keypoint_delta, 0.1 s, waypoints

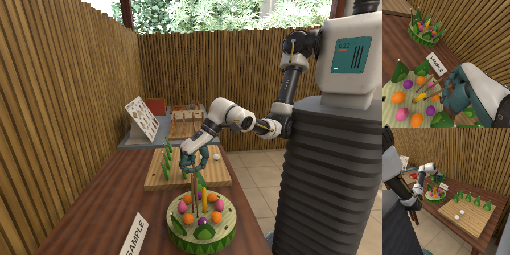R -10 337 518, -8 100 -6, -92 -9 -37, 0, tips 18 36 106, 19 53 108, 7 44 68, -10 41 61, -21 40 55. Base. Camera 493, -1 33 94, 100 4 0

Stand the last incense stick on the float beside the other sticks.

R500499501500500498500500498t500502499i500497499m500500500r500500500l500500500 B500499500
